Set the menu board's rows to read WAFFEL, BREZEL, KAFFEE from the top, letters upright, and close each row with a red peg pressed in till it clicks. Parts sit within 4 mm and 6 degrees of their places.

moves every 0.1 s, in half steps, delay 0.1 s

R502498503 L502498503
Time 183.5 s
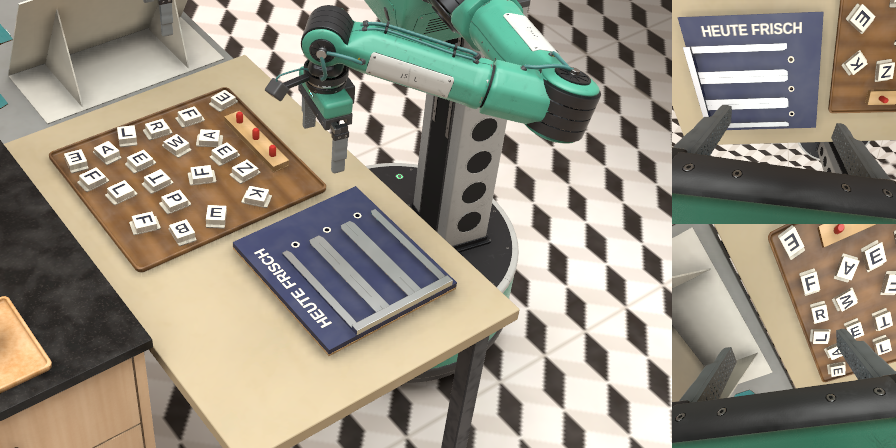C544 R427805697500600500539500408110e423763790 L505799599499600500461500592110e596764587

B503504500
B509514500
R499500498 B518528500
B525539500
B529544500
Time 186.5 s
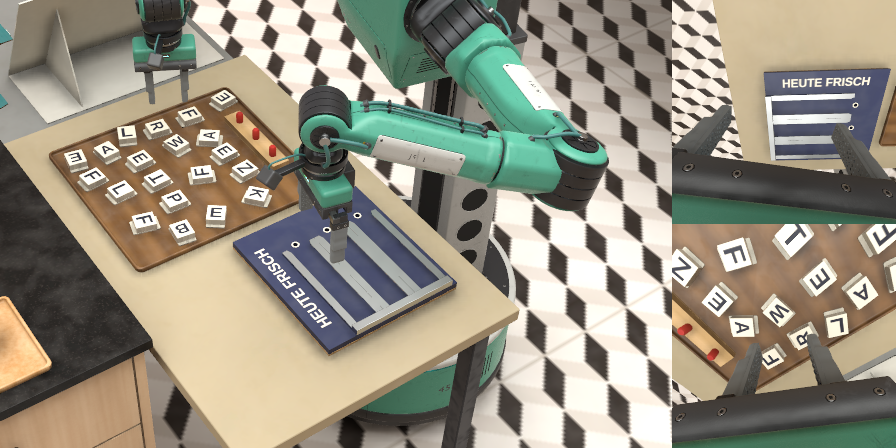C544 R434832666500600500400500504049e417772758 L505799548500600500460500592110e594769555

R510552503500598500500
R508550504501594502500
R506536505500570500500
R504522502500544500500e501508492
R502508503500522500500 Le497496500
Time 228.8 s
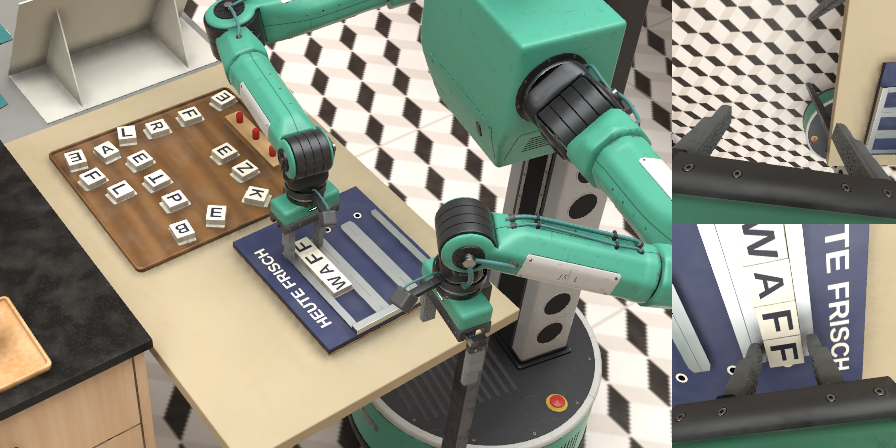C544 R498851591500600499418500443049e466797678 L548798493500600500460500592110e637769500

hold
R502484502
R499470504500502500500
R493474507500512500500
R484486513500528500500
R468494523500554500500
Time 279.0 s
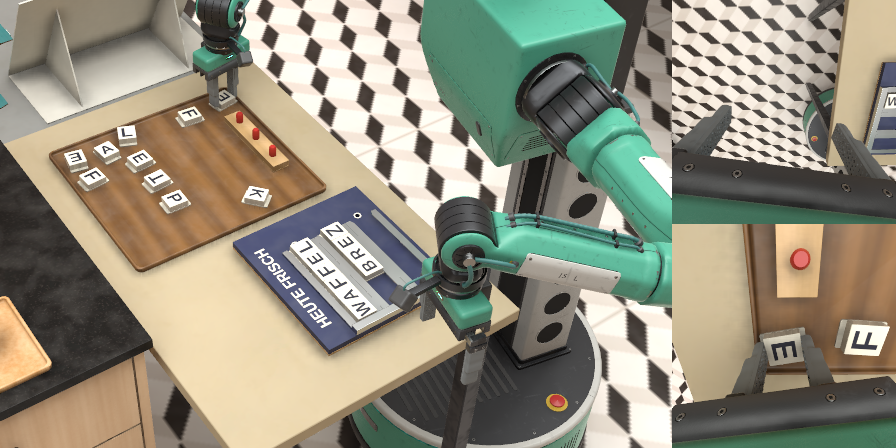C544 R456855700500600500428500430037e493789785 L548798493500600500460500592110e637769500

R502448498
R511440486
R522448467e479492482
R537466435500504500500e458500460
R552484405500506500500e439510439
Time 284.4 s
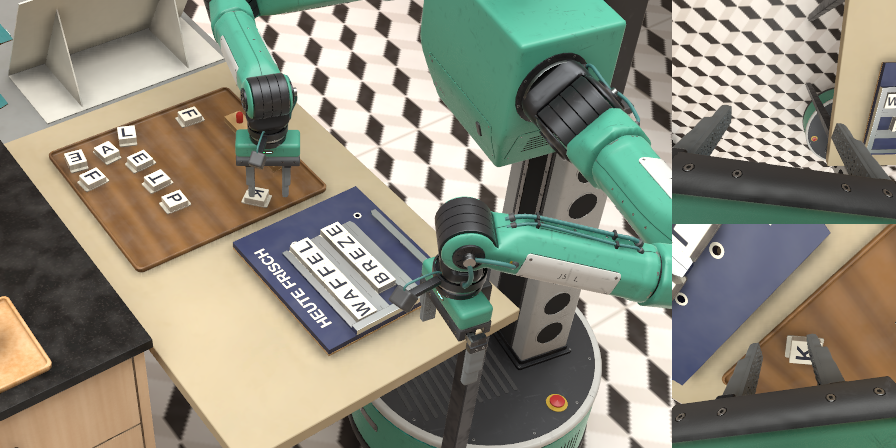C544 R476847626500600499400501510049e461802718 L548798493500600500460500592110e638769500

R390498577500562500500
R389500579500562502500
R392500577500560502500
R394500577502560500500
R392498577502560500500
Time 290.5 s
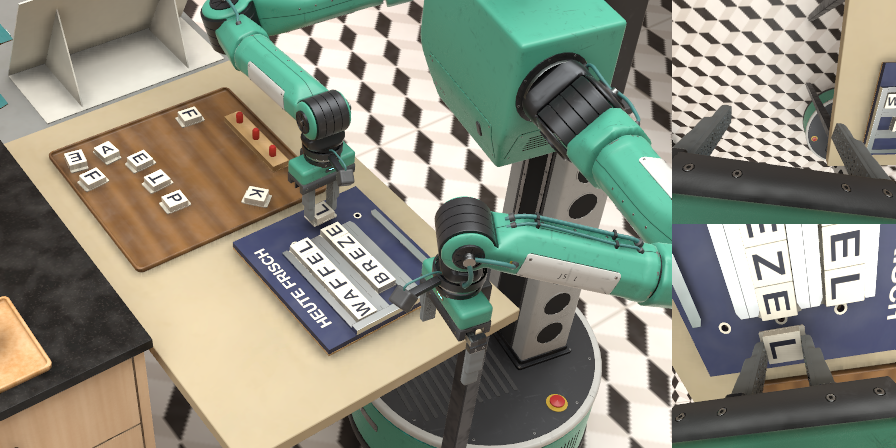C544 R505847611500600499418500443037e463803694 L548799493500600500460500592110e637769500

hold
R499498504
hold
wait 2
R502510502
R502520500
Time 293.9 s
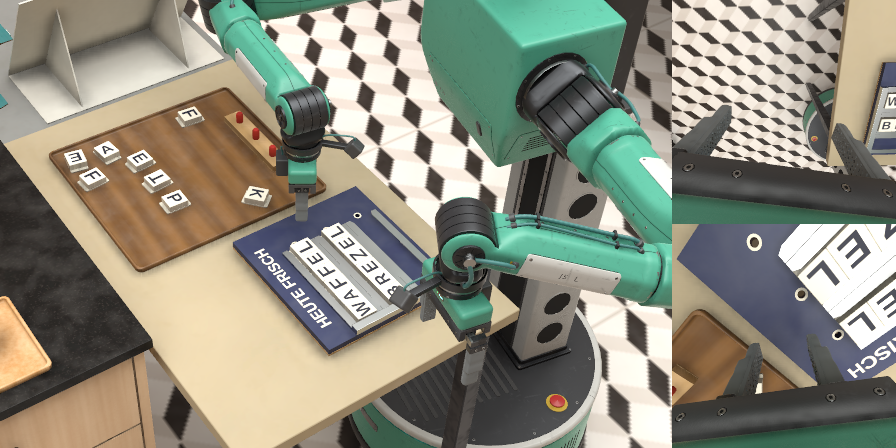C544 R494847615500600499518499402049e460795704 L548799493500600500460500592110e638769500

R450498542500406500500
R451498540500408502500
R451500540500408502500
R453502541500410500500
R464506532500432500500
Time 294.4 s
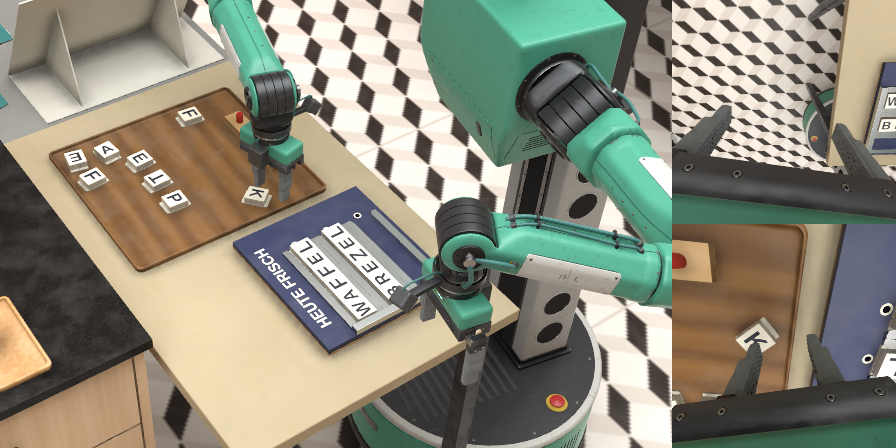C544 R480847625500600499586500449049e459791718 L548799493500600500460500592110e638769500

R476508520500458500500
R490506509500480500500
hold
hold
R502498502500500502500
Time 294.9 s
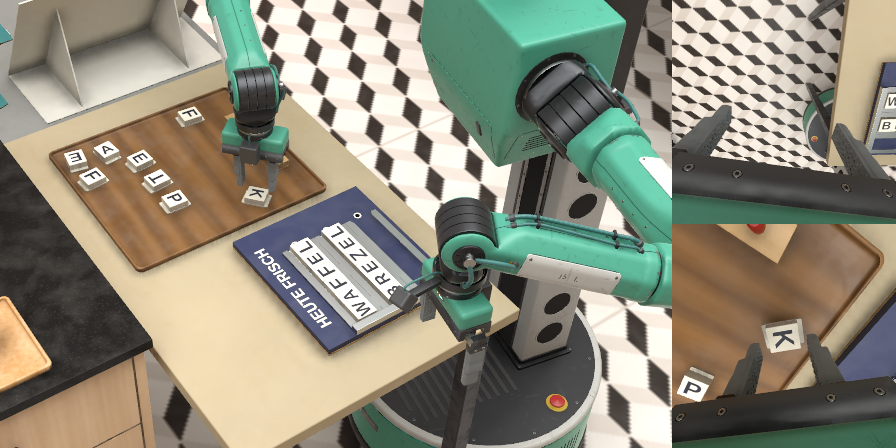C544 R476849629501600500597499475049e460791721 L548799493500600500460500592110e638769500

hold
hold
R499516504
R499530504500498500500
R499532504
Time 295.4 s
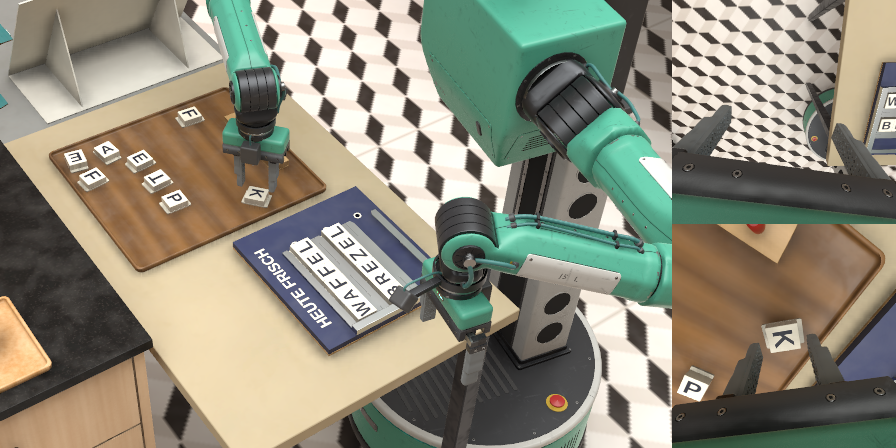C544 R476851629500600500597500475049e460792721 L548799493500600500460500592110e638769500

R502522502
R502510500
hold
hold
R501498504500500500479
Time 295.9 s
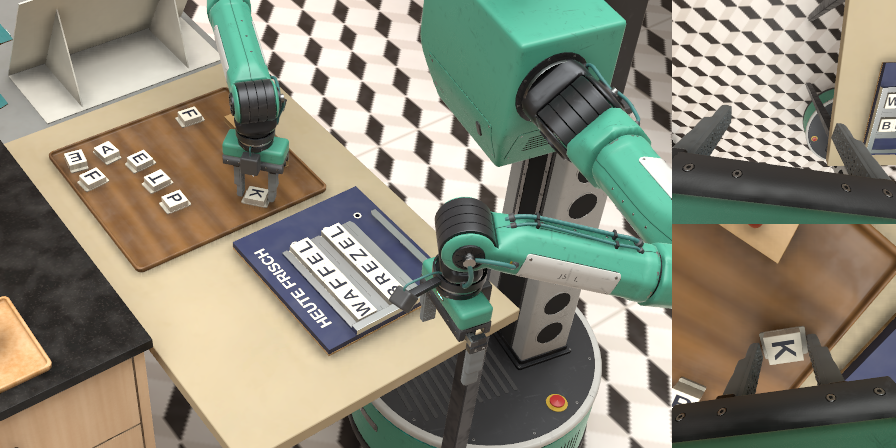C544 R476855629500600500597500476049e460794721 L548799493500600500460500592110e638769500

hold
hold
hold
hold
hold
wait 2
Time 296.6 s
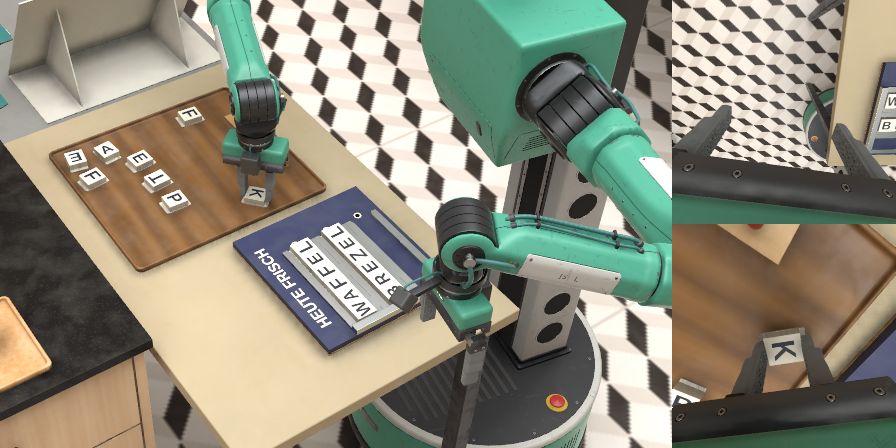C544 R476855629500600500597500476037e460794721 L548799493500600500460500592110e638769500

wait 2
R500472500
R502450500498502500500
R508448499498514500500
R520464499500530500500
R537478494500556500500
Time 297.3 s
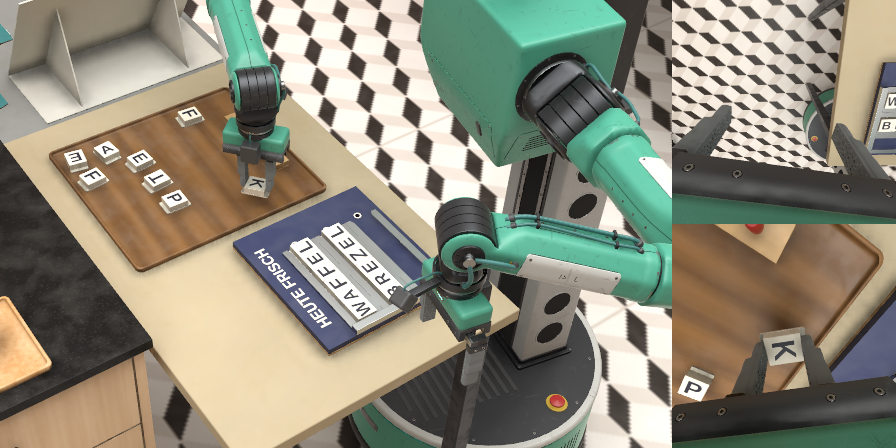C544 R477847629500600499595500469037e460790720 L548798493500600500460500592110e638769500

R554490493500578498500
R562496492500590498500
R562498490500592500500
R562498490500594500500e500510464
R562498490500594498500
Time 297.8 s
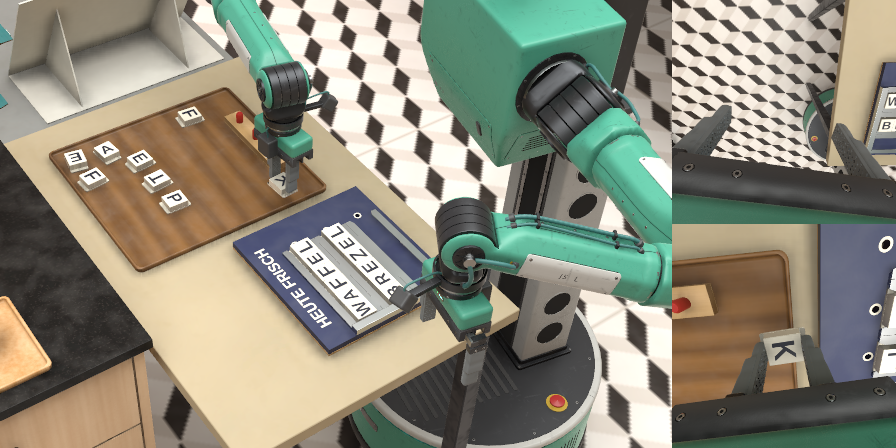C544 R491845626500600499549499413037e459793713 L548799493500600500460500592110e638769500

R562498490500594498500
R562500490500594498500
R561498490500592500500
R560500492500592500500
R562500490500592500500
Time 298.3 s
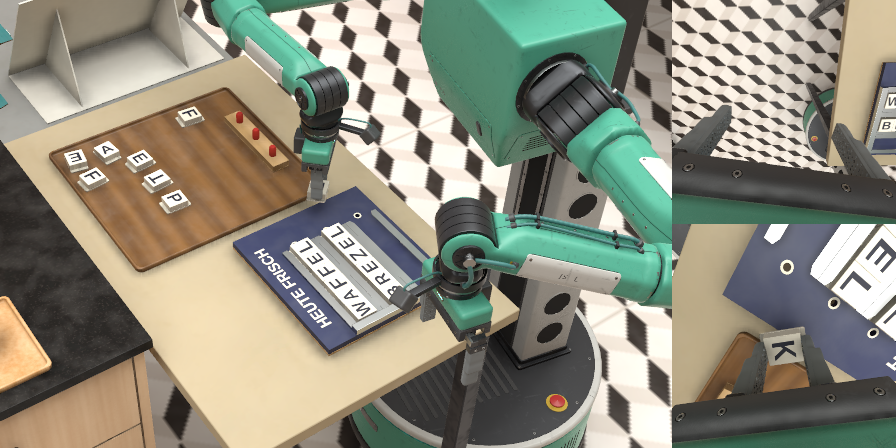C544 R508845622500600499466499406037e461798701 L548799493500600500460500592110e637769500

R558504492500590500500
R546510493500568500500
R529516497500542500500
R514512500500520500500
R506504503498508500500
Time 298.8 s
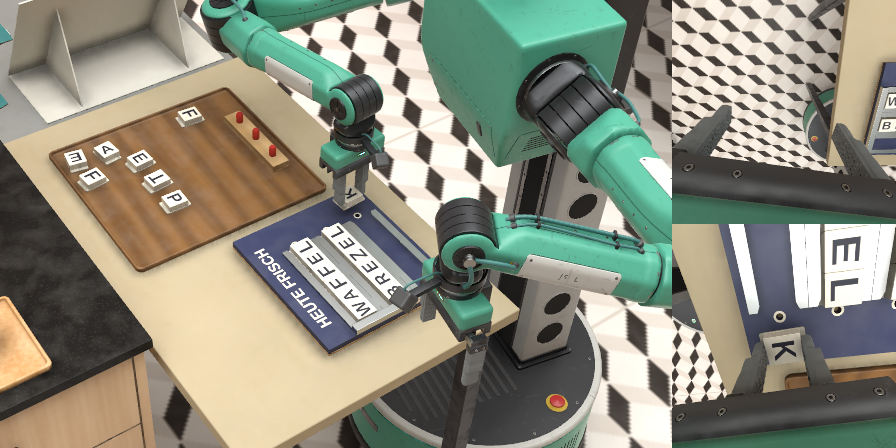C544 R519847620500600500419499442037e463804693 L548799493500600500460500592110e637769500

hold
R500498502500500500500
R500500502
R500510500
R502518500
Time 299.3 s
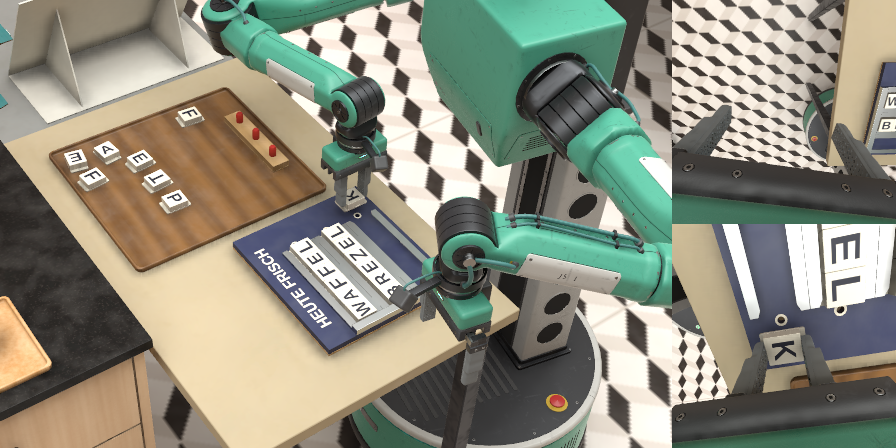C544 R519848620500600499418499443037e463804694 L548799493500600500460500592110e637769500

R505518497
R507512493
R515504484
R520500475
R524500467
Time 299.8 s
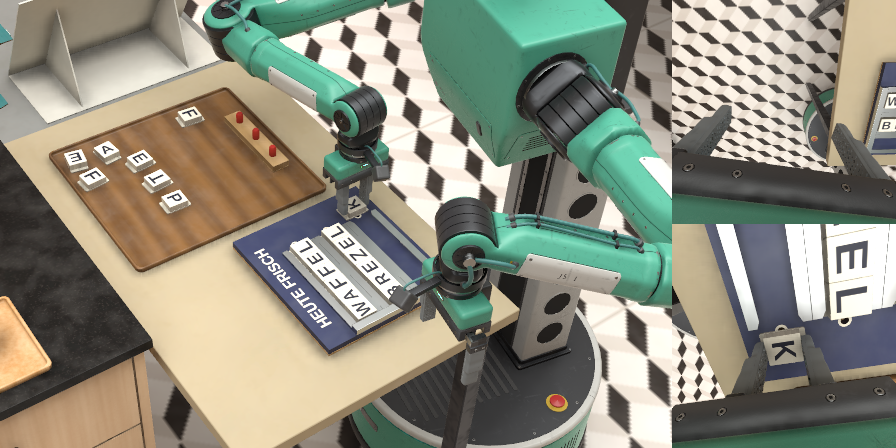C544 R521851617500600499418499443037e465806689 L548798493500600500460500592110e637769500

R524500466
R521500473
R513498484500500500512
R507498495
hold
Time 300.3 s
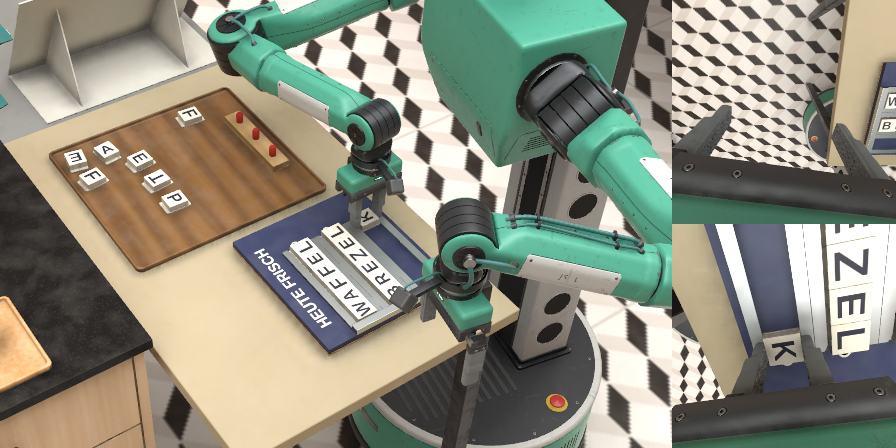C544 R526851610500600500418500443049e467807681 L548799493500600500460500592110e637769500

R502500502498500500500
hold
R500498502
hold
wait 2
R502484502
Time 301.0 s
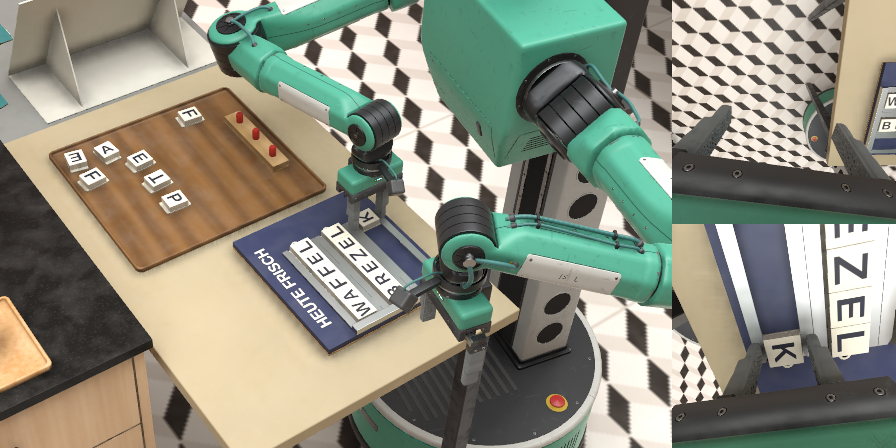C544 R526851610500600499418500443049e467807681 L548799493500600500460500592110e637769500

R497472504500502500500
R485474508500506500500
R465486516500512500500
R430494531500524500500
R398498542500534500500
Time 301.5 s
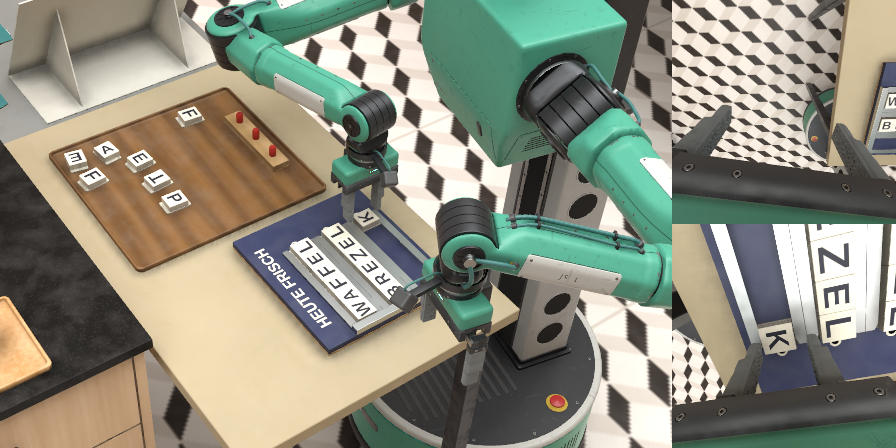C544 R521847612500600499414500449049e464804688 L548799493500600500460500592110e637769500

R383498547500540500500
R382498549500542500500
R383498547500542500500
R383500547500540500500
R380500549500540500500
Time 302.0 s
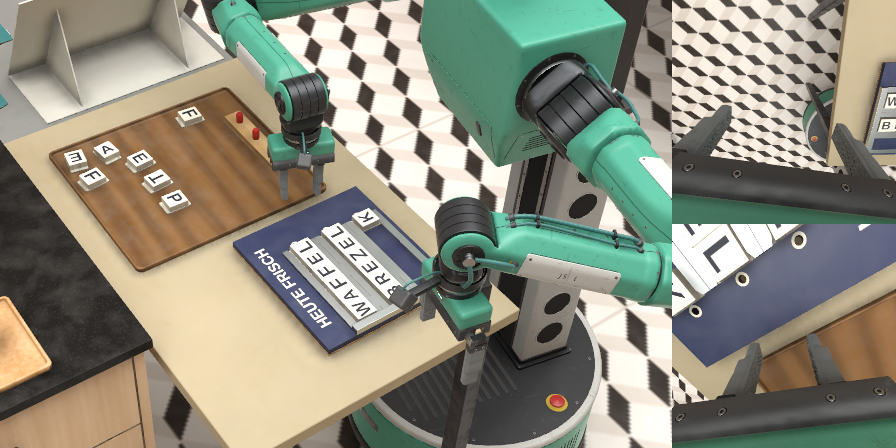C544 R490847624501600499401500483049e461802715 L548798493500600500460500592110e638769500

R383500547500540502500
R383498547502542502500
R383498547502542500500
R383498547500540500500
R380500549500540502500
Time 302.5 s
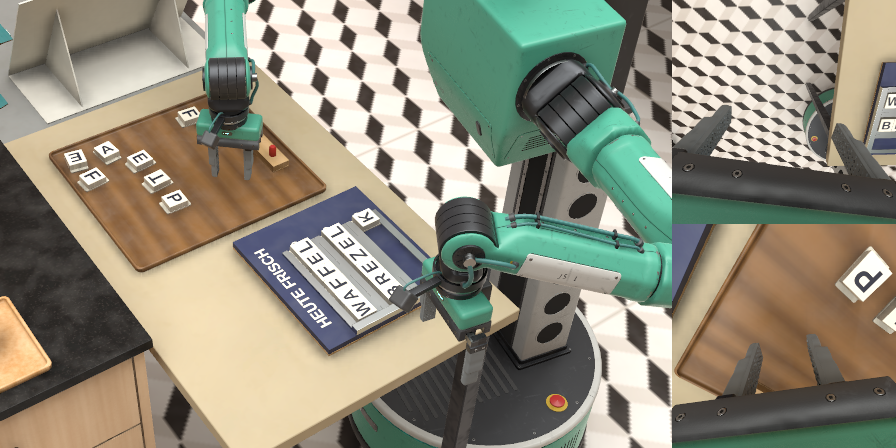C544 R458847636501600500402501521049e463799730 L548799493500600500460500592110e638769500

R382498549500540502500
R381498547500542502500
R383498547500540502500
R383498547500540502500
R383500547500540502500
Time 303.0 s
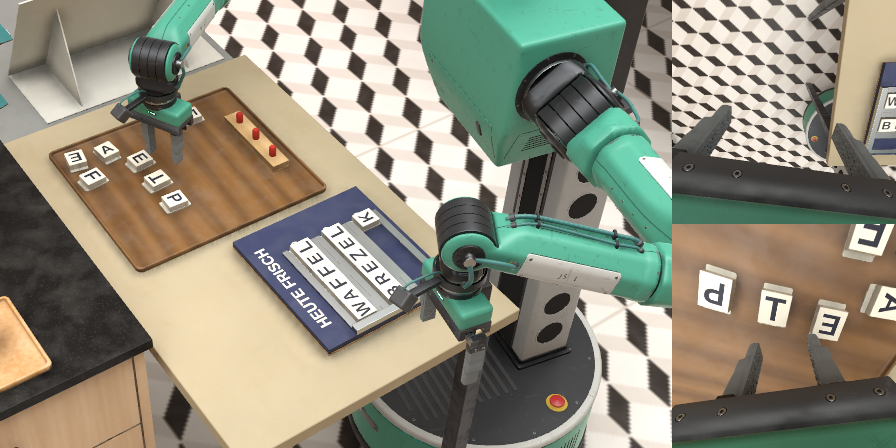C544 R426847649501600499417501555049e463797735 L548799493500600500460500592110e638769500

R387502544500538502500
R415506532500530500500
R448510520500518502500
R476506510502508502500
hold
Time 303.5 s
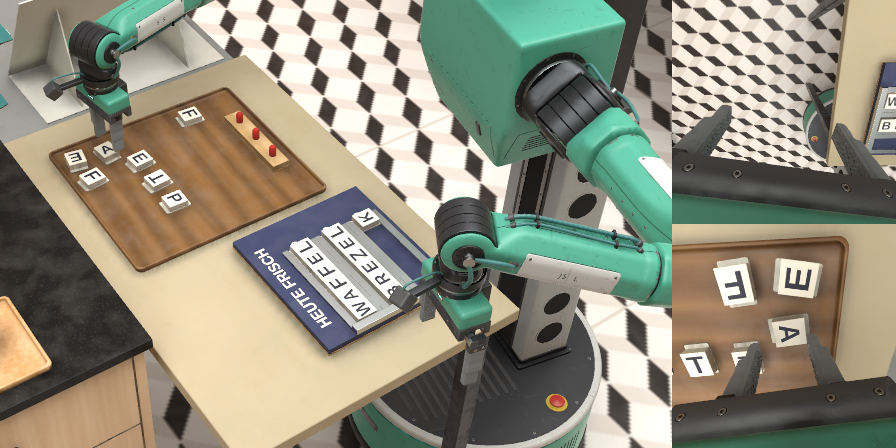C544 R404849658501600499434501575049e462796731 L548799493500600500460500592110e638769500

R502498500
hold
hold
hold
R502514502
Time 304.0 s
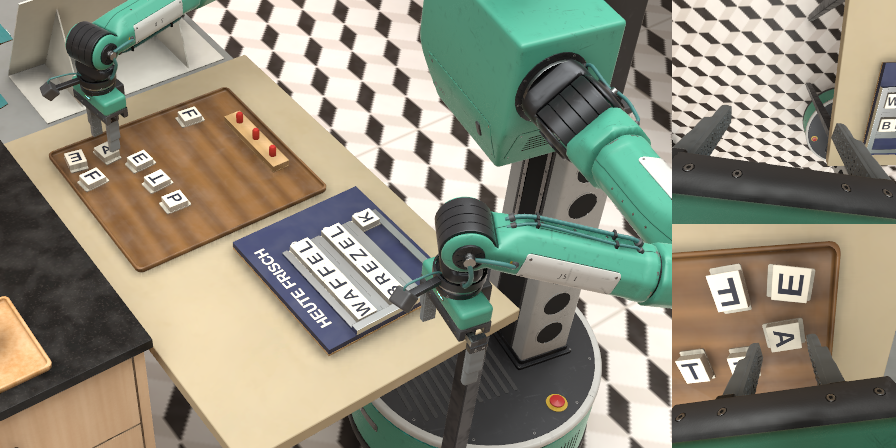C544 R403849658500600500434500576049e462796731 L548798493500600500460500592110e638769500

R500528502498502500500
R500532502
R502524502
hold
hold
